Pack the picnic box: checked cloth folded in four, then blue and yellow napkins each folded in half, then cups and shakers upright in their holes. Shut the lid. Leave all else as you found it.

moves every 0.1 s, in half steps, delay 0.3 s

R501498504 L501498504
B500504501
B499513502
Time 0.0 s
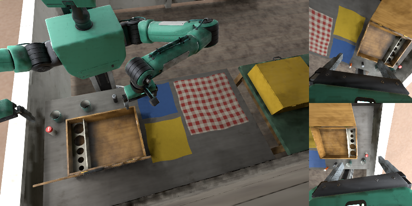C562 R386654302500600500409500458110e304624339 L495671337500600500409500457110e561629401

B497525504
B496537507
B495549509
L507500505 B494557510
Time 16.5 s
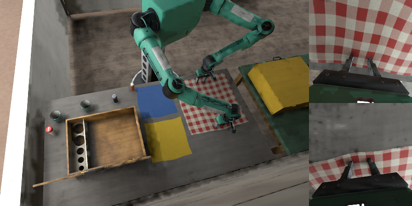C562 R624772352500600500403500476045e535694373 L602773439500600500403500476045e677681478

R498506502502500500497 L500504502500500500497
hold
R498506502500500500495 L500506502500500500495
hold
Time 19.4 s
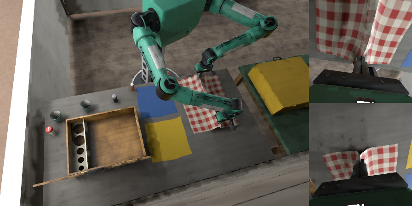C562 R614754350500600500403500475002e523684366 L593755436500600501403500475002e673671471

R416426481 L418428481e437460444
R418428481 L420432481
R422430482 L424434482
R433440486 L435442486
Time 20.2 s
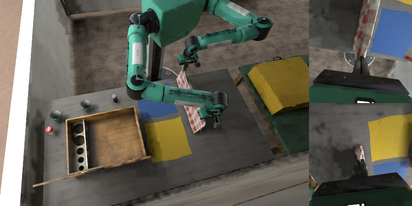C562 R580725341500600499403500476002e488669359 L559725427500600501403501475002e648656448

hold
hold
hold
L501500504
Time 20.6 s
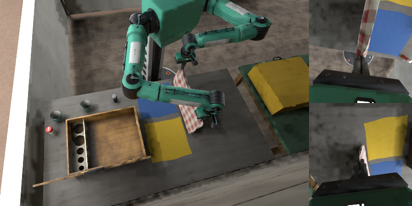C562 R577722340500600500403499475002e485668359 L556722427500600501403500475002e645655446

hold
L501500504
hold
hold
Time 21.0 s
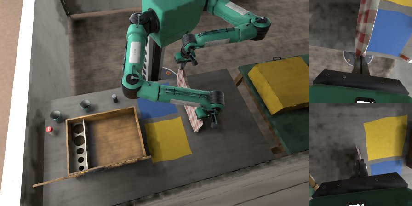C562 R577722340500600500403500476002e485668359 L555722427500600501403500475002e645655446

R504498503 L503500505
R521508508 L521508510
R542518514e545504500 L542518514500502500500
R556524518 L554524516
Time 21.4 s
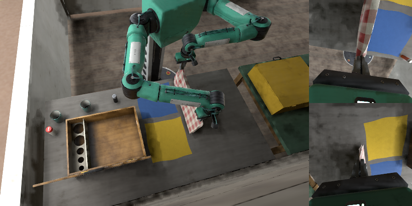C562 R577722340500600500403500476002e485668359 L556723427500600501403500475002e645655446

R560526519 L558528519498500500500
R558532519 L558534519
R558536517 L558538517
R560544517 L560544519e549522543
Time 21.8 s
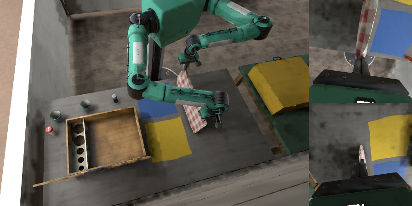C562 R584725342499600500403499475002e493669359 L563726428500600501403500476002e652657450

R562548519 L562546519e545520545
R562548519 L562548519
R562548517 L562548519
R562548517e569526523 L562548517
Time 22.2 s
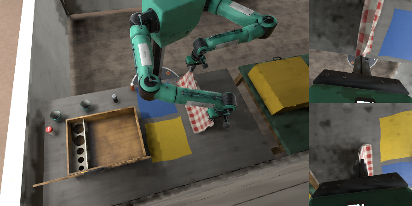C562 R597734346499600500403499476002e505673360 L576735432500600500403500475002e662662459

R562548519e568526527 L562548517
R562548517e570528531 L560550517
R562548517e573530536 L560550517
R562548517e572532542 L562550517
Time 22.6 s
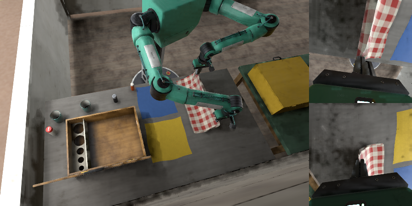C562 R611745349499600500403499476002e519679364 L590746435500600500403500476002e672667470

R560546517e573532546 L560546517
R560550519e578534553 L560548519
R558548517e578534561 L558548517
R554544516e577532567 L554544514
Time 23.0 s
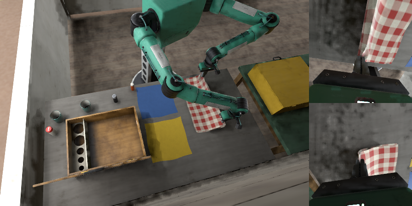C562 R625755352499600500403499476002e534685371 L603757439500600500403500476002e680672481

R546536515e577526569 L547538513
R525522509 L527520509
R506504503
R494498499500500498500
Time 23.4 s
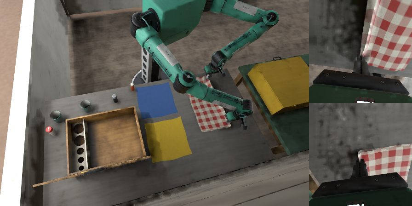C562 R638766356499600500403499476002e550692383 L616767442500600500403500476002e685677493

hold
L498500502
hold
R498496502500500500524
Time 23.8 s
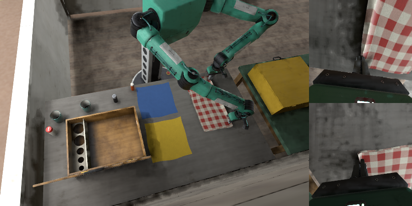C562 R642769357499600499403499475002e555693388 L620770443500600500403500476003e686677496

hold
R496498501
hold
R496484501
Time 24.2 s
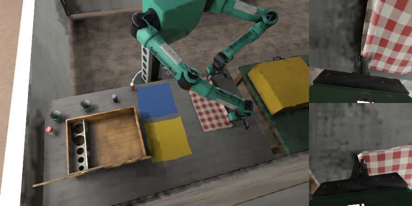C562 R642769357499600500403499475015e556693388 L620770443500600500403500476003e686678496

R496456501
R490432510
R477420526
R462430544500500500539
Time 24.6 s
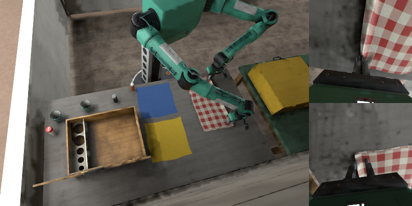C562 R642768357500600500403500475026e555693388 L620770443500600500403500476003e686678496

R444450563e432470447
R433470575e429480453
R430476581e438486462
R432476581e445488470
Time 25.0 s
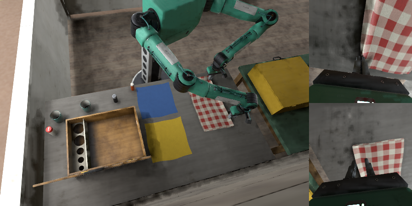C562 R638754362500600499403500476036e546685378 L620770443500600500403500476003e686678496

R433476579e454488475
R432478581e455492480
R432476581e460490483
R432478581502500500500e466490486
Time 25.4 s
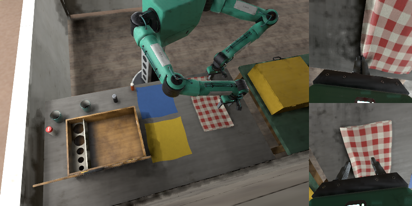C562 R624748378500600499403500475065e531681369 L620770443500600500403500476003e686677496

R430478581e470494488
R433476579e475494491
R432478581e479490492
R432478581
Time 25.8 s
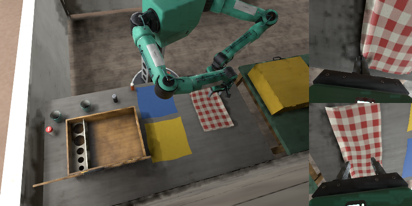C562 R610744395500600499403500475065e522678365 L620770443500600500403500476003e686678496

R432476581
R433476579
R432478581
R438480574
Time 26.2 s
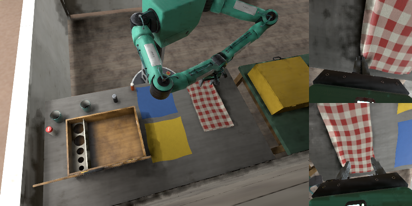C562 R596739412500600500403500475065e517676363 L620770443500600500403500476003e686678496

R448482564
R463488544e508488501
R482494521e504490501
hold
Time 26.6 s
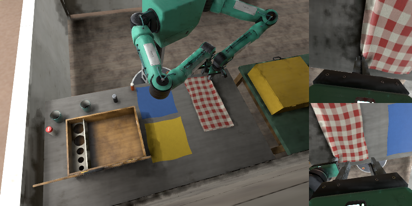C562 R582734429500600500403500476065e516674363 L620770443500600500403500476003e686678496

hold
hold
R498524502500500498500
R497552504
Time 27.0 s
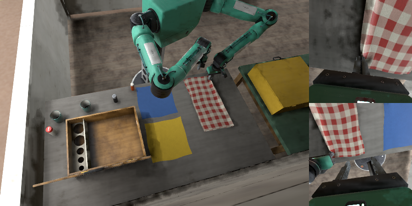C562 R578733434500600500403500476065e518673363 L620770443500600500403500476003e686678496

R497576504500500498500
R500588502501500496500
R500594502
R498592502
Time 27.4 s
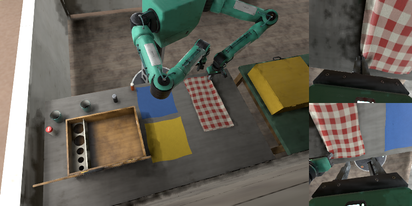C562 R578738434500600500403501476065e517677363 L620770443500600500403500476003e686678496

R497586504500500498500e494552509
R498576502e495540507
R498556502
R500536502
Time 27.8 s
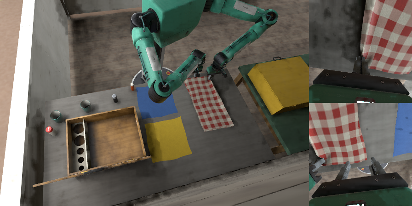C562 R578756434502600501403502476065e517690365 L620770443500600500403500476003e686678496

R500516500
hold
hold
hold
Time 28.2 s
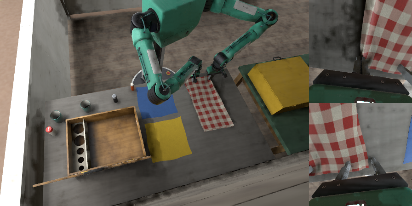C562 R578771435502600501403503476065e516697366 L620770443500600500403501476003e686678496

hold
R498502502
R498504502
R498504502
R498504502
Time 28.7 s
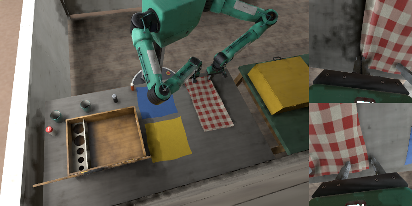C562 R578772434503600501403503476065e516697366 L620770443500600500403500476003e686678496

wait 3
R498504502500500500500
R500504502500500500495
R504504503
R508504503
R511504504500500500495
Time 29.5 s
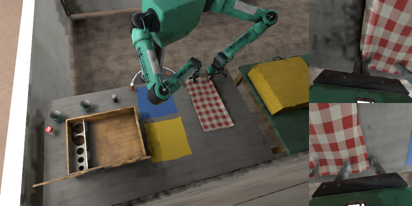C562 R578773434503600501403503476065e516698366 L620770443500600500403501476003e686678496

R513504504
R511504504500500500495
R511504504
R511504504500500500495
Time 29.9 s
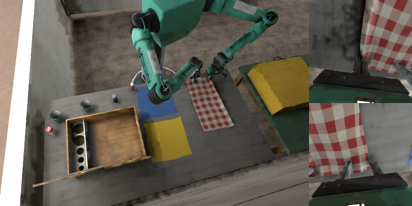C562 R579773435503600501403503476055e517698367 L620770443501600500403501476003e686678496

R511504504
R509496504500500500495
R508488501
R504490501498500502495
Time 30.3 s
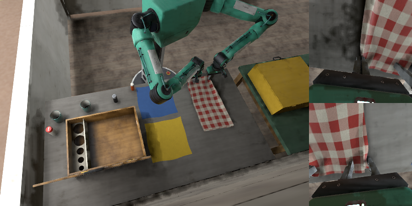C562 R582773436504600501403504475045e519699368 L620770443501600500403501476003e686678496

hold
R498498502500500500495
hold
R498498500500500500495
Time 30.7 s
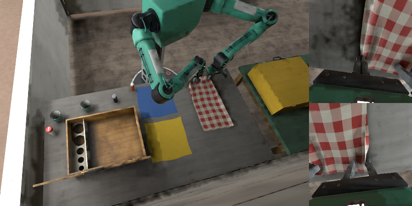C562 R584771436503600501403503475035e521698368 L620770443500600500403500476003e686678496

hold
R498498502500500500495
hold
R498500502500500500495
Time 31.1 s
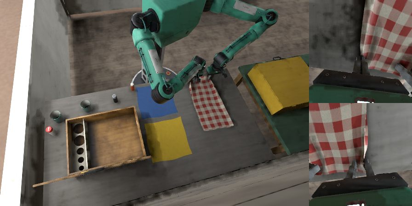C562 R584771436503600501403503475025e521698368 L620770443500600500403500476003e686678496

hold
R498500500500500500495
hold
R498498502500500500497
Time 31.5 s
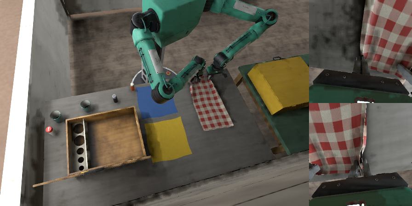C562 R584771436503600501403503475015e521698368 L620770443500600500403500476003e686678496

hold
R498500502500500500497
hold
hold
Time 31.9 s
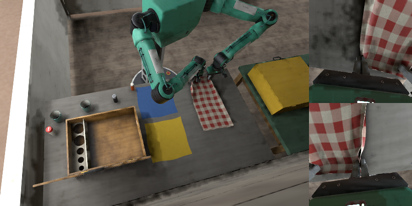C562 R584771436503600501403503475005e521698368 L620770443500600500403500476003e686678496

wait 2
R496480499500500502504 L500482500
R496460497e505474497 L500466498
R499448496497500504500e507462493 L500454498
R499444496e509462496 L500448498
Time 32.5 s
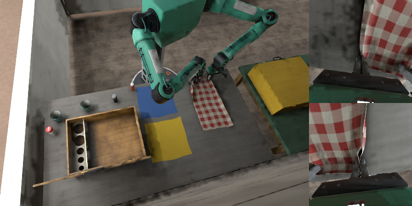C562 R584771436503600501403503476004e521698368 L620770443500600500403500475003e686678496

R496450497499500504500 L500454498
R496462497 L498466498
R496480499 L498480500
R498492500
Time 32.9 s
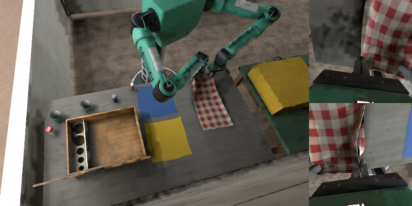C562 R584760435501600500403501476004e522691367 L620760442500600500403500475002e686673497

hold
hold
hold
R495474483498498502500 L499474486500498500500
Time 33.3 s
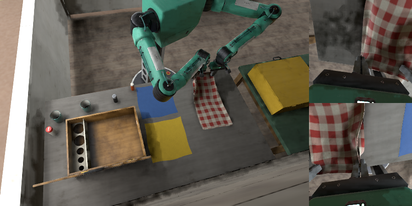C562 R584756435500600500403501476004e522688366 L620757442500600500403500475002e687670498

R495448462496496499500 L496448467498496500500e495470485
R495430448496494499500 L494428456496496497500e492454478
R494422442496492499500 L493418450496496497500
R495416438496494499500 L494414446496494497500
R495416440498494502500 L493414448496494499500
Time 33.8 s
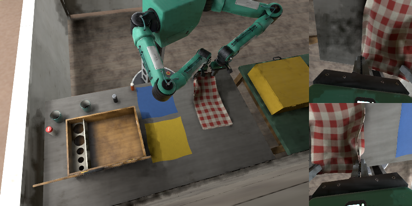C562 R584751431501600499403500475004e520684365 L620752439500600500403500474002e686667496

R495414438496494501500 L495412448496494499500
R497416440496494499500 L493414448498494498500e482456474
R497416440496494499500e460450495 L494414446498494498500e477452471
R495416438496494499500e462450497 L494412446496494497500e476456473
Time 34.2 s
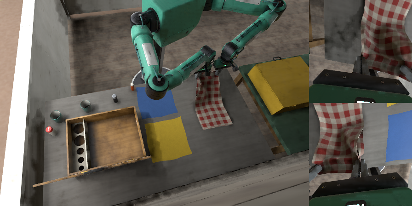C562 R584733418501600497405501470004e511672361 L619735428501600497405500470002e684658492

R495414438496494499500 L493412448496494497500e476458473
R497416440496494499500 L493416450496494497500e476462473
R497418440496492499500 L493416450496494499500e472462473
R493416440496492499500 L491414450496494499500
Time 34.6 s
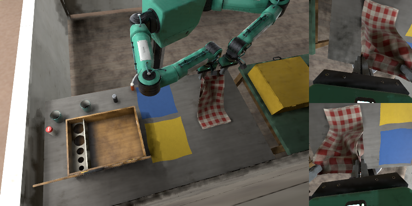C562 R583715405503600495406501466004e502661360 L618716416502600495406500465002e679648486

R489418439496492499500 L485416450496492497500
R485418438496490499500 L478418451496490497500
R479420439496486499500 L472420454496486497500
R476422441496484499500 L467422457496486497500e452458463
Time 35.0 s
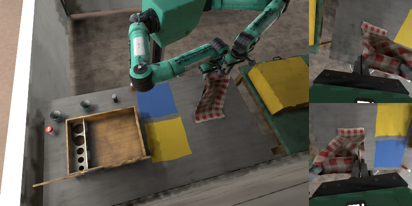C562 R582697391504600493408501461004e494654361 L616698405503600493408500461002e673640481

R470424440496484499500e464460510 L461424458496484497500e446456462
R466426441496482499500e459452515 L455426459498482500500e440460459
R460426440496480499500e459460515 L448426462498480500500
R458428440496480499500e458462517 L444428463496478497500
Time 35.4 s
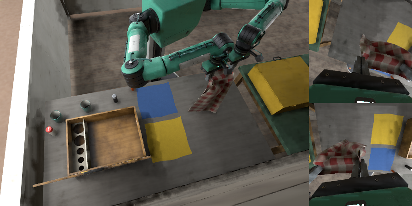C562 R578680378506599491412501452004e487648362 L610681394505599491412500452002e664631473

R458430441498480500500e463468516 L441432465496478497500
R459432446498480500500e469470515 L445434468498480498500
R467444455498482500500e475472514 L456446474498484498500
R477460469498486500500e484480511 L469462482498488500500
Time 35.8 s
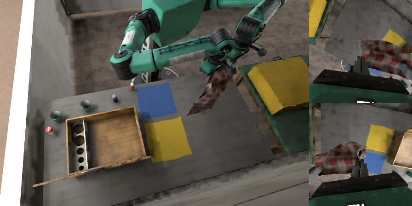C562 R570664364508599490420500440004e477639365 L600665385507599490420500440002e650622465

R488478486 L485478493
R498492498 L500492502500498500500
hold
R502498502498500500500
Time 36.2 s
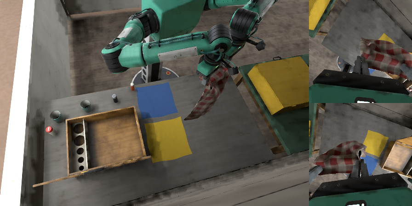C562 R562652354510599491428501430004e471633368 L589654379510599491428500430002e637616459

hold
B499495494
B496485479
B492472461
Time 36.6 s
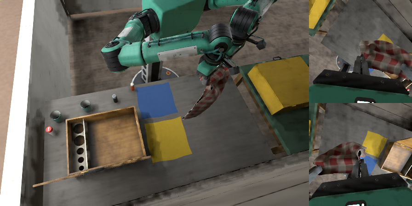C562 R563652353510599490429500430004e471632368 L589653378509599491429500430002e636616459

B489462447
B488457440
B488457441
B489464449
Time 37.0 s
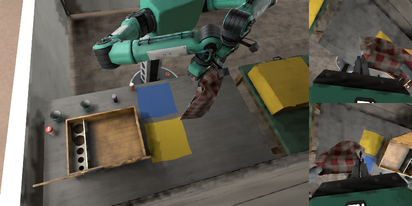C562 R549651350509599489425500434004e456632370 L577653373508599490425499434002e626616450

B492474463
B496487481
B500491487
B501484477
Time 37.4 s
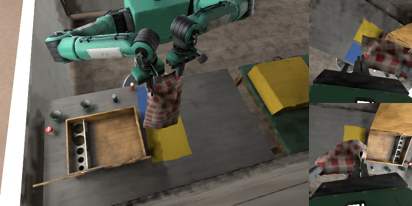C562 R500652343509599488415502448004e416633380 L531653362508599489415501448002e597615430

B500470460
B499460447
B499455440
B499456442
